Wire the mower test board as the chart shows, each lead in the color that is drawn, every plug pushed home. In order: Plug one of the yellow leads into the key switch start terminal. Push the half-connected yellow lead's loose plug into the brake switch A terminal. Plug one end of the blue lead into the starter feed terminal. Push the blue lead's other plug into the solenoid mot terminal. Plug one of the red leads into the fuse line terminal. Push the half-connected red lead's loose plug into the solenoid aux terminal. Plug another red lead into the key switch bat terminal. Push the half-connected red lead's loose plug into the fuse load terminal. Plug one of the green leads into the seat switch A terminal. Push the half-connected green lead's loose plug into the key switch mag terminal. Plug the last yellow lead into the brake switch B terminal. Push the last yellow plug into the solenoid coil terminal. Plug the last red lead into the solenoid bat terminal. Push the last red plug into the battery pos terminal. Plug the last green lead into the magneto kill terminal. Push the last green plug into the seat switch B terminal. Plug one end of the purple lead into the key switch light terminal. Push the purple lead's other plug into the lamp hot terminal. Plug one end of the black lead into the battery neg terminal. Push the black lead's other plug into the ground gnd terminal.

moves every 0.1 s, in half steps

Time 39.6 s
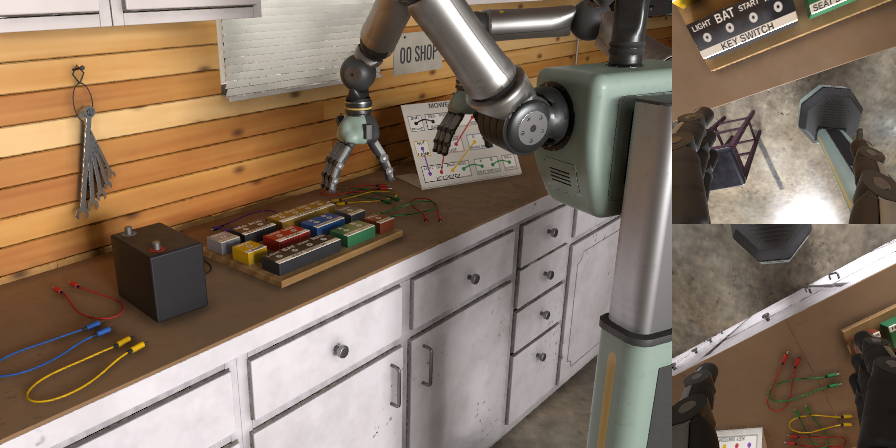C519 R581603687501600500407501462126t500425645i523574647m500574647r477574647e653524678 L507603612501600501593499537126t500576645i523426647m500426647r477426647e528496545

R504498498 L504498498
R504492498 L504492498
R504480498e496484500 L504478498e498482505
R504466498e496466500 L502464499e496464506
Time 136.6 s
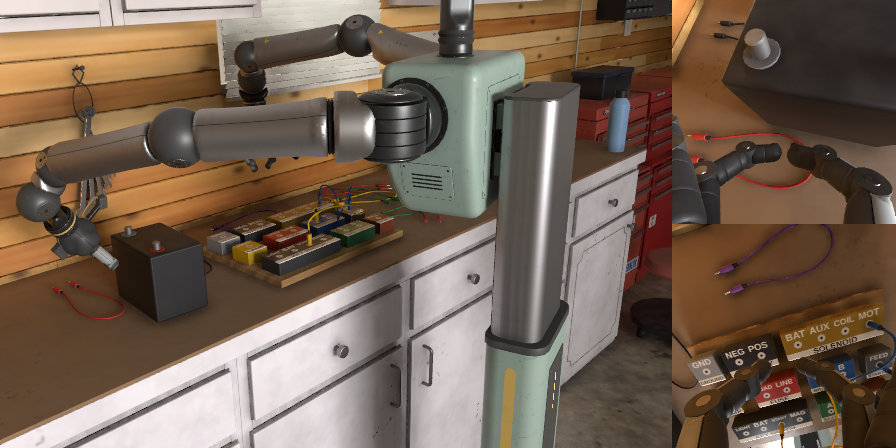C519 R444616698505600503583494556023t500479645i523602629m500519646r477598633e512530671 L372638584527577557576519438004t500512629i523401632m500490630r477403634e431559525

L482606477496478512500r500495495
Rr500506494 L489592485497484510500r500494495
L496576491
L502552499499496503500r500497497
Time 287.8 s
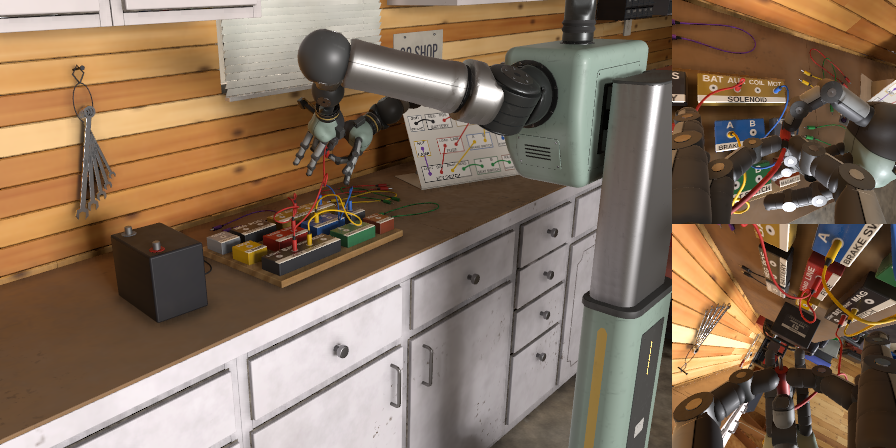C519 R489608684425542449566552446005t500486629i523584643m500509629r477578645e620564727 L489601682497574567575458551005t500513644i523415642m500491644r477419644e492531559

hold
Rt500504499i500503499m500492495 L504500500
Rt500499500i500501500m500499500
Rm500501500
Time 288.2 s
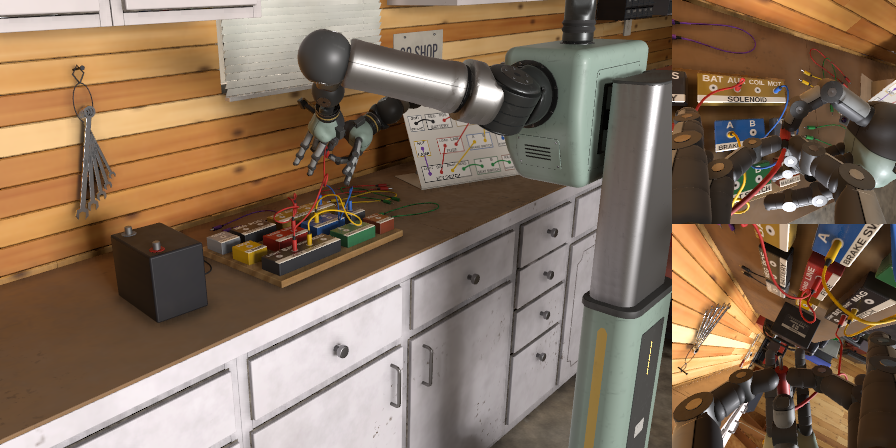C519 R489608684425542449566552446006t500486629i523585643m500510629r477578645e620564727 L489602682497574567575458551005t500513644i523415642m500491644r477422645e492531559

Rt500499500i500498501 L504498500
Rt500499500i500499500m500501500
Rt500498500i500499500m500502500r500502499
Rt500494500i500505497m500506500r500506497
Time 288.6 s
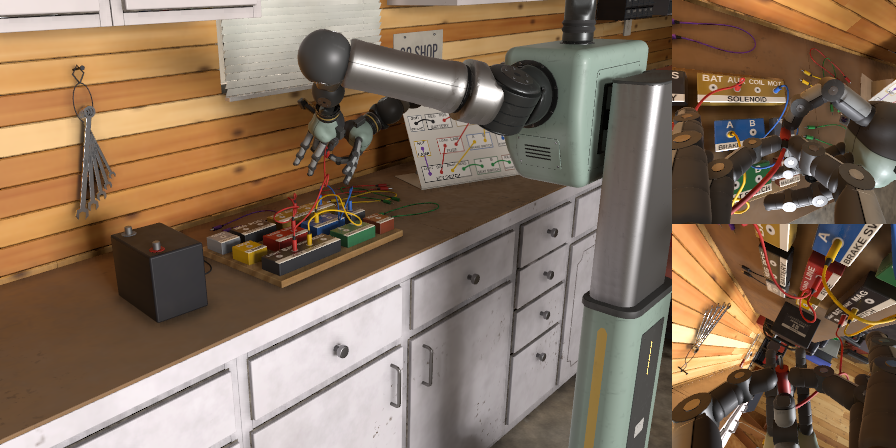C519 R489608684425542449566552446009t500485629i523583643m500511630r477578644e620564727 L490602682497574567575458551005t500513644i523415642m500491644r477422645e492531559

Rt500493500i500512492m500508500r500513493
Rt500495500i500513491m500506501r500514492 Lm500528483r500501500
Rt500499500i500512492m500503501r500513492
Ri500509493r500510493
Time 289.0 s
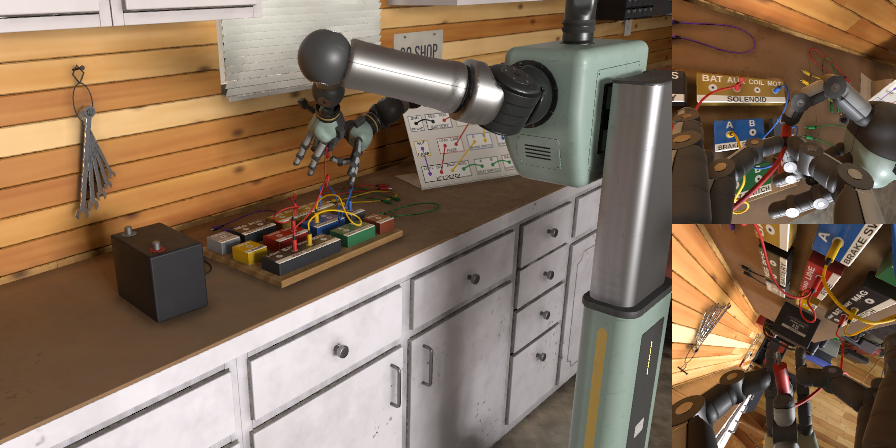C519 R489608684425542449566552446021t500479629i523596635m500518630r477593637e620564727 L490602682497574567575458551000t500511643i523414642m500493643r477423645e492531559

Ri500506495r500509494
R504498500t500501500i500503497r500507495
R507496501i500503497
R510494503i500504497 L498500496497498499500
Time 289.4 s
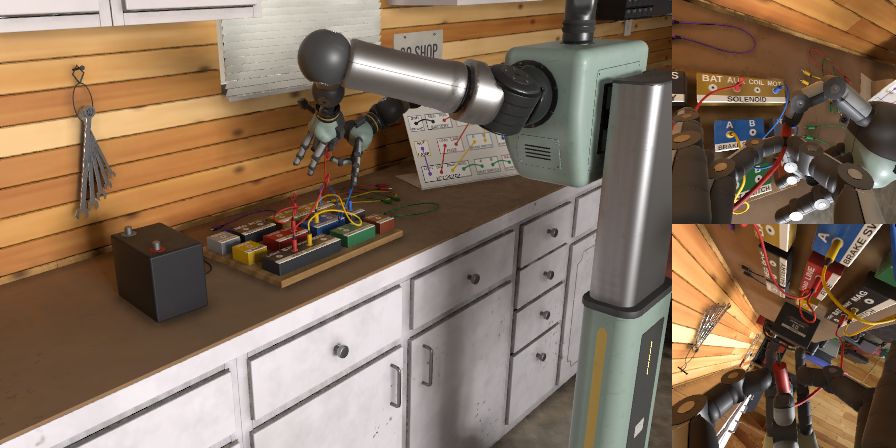C519 R489608684425542449566552446020t500480629i523599632m500518630r477602630e620564727 L490602682497574567575457551000t500511643i523414642m500493644r477423645e492531559

R511492506 L489504489491494495500
R515492509i500503497r500502498 L476512479481488490500
R517490510i500501499r500502498 L461522468469480487500
R519488510 L444530458458470482500
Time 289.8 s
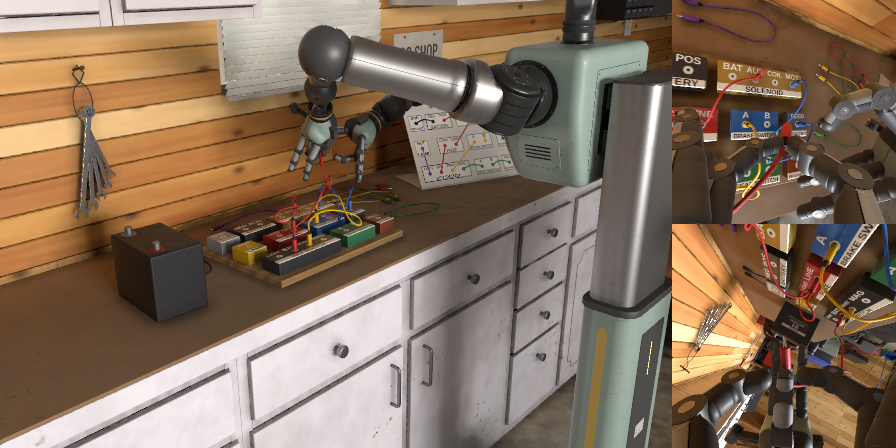C519 R492607686425542449566552446020t500480629i523603629m500518630r477601631e623564729 L484605677497583555567461563000t500511643i523414642m500493644r477423645e492529563

R522486511 L432534450449462482500
R523482514 L428538445446460483500
R526478515 L427542443445458486500e519486620
R529478518 L437544450451460490500
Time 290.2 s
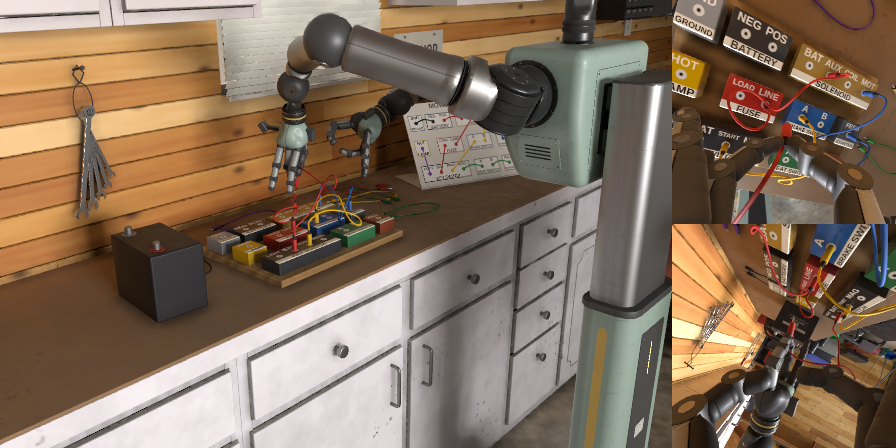C519 R495604689425542449566552445020t500480629i523603629m500518630r477601631e628562731 L469613666497597524543480588000t500511643i523414642m500493644r477423645e494525582

R530476520 L449546460459468495500
R530476520 L465552471471478499500
R529476518 L480558482483486500500
R524482516 L494558490492494501500
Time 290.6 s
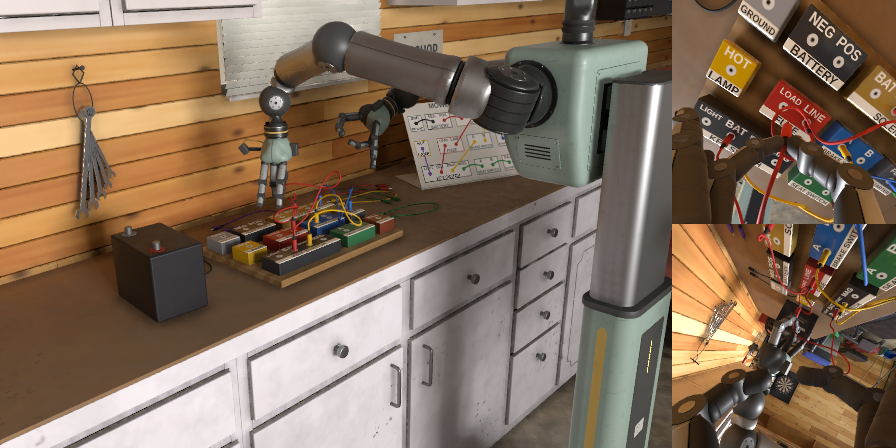C519 R502598694425542449566552445020t500480629i523603629m500518630r477601631e634559733 L458626658499600496522504598000t500511643i523414642m500493644r477423645e497531599

R516488513 L500554494
R509492507 L501542497
R505496502 L501528497
L502514499
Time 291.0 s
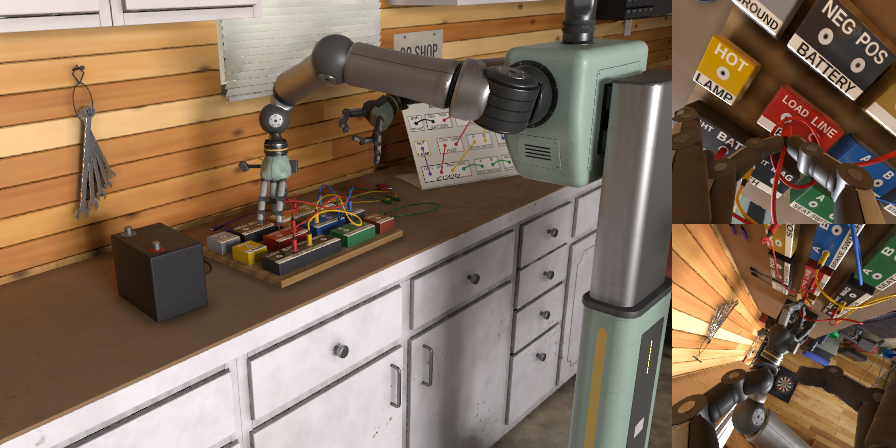C519 R504597696425542449566552446020t500480629i523603629m500518630r477601631e636558734 L458636657499600495521506598000t500511643i523414642m500493644r477423645e497537601

L504504498
hold
hold
hold
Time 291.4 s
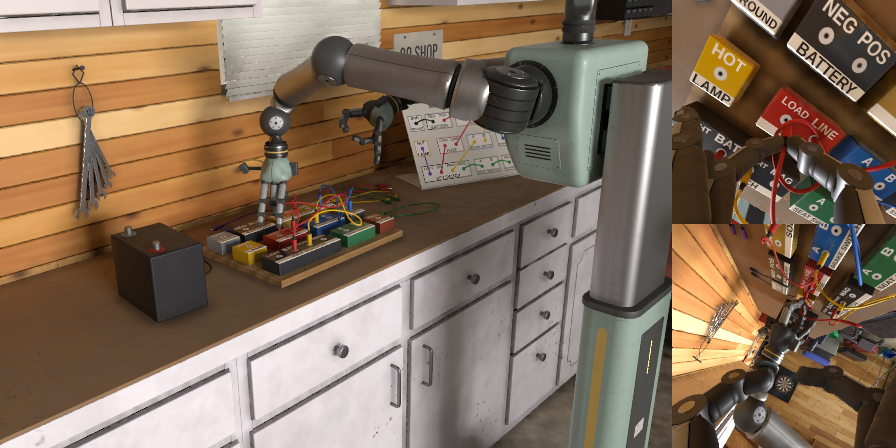C519 R504597696425542449566552446020t500480629i523603629m500518630r477601631e636559734 L458637658499600495521505598000t500511643i523414642m500493644r477423645e496537601

hold
hold
L503498497
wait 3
L501498497498500501500
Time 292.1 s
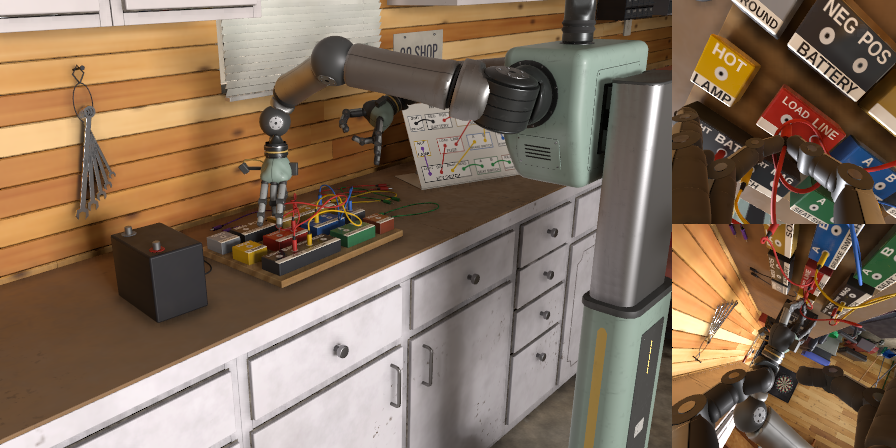C519 R504597696425542449566552446020t500480629i523603629m500518630r477601631e636559734 L458637657499600495521505598000t500511643i523414642m500493644r477423645e496537601

L501500497
L504504498498500501500
L503506497
L503508497
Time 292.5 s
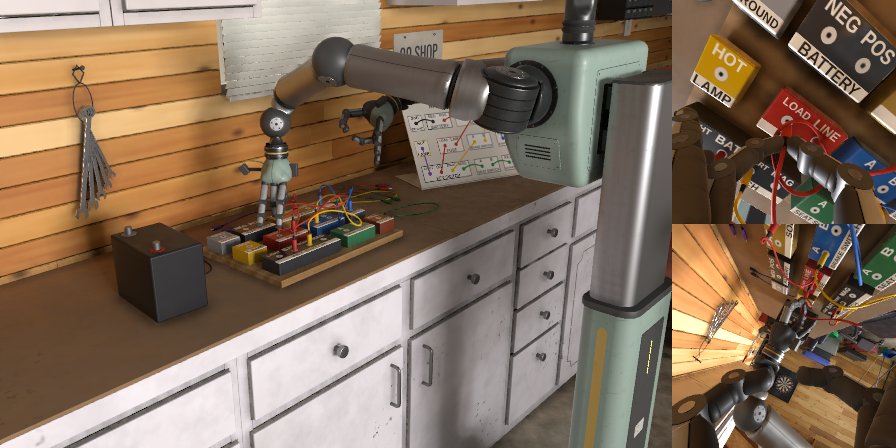C519 R504597696425542449566552446020t500480629i523603629m500518630r477601631e636559734 L458638657498600493521507597000t500511643i523414642m500493644r477423645e497538602

L503510497
L503510497
L502508499
L502510499
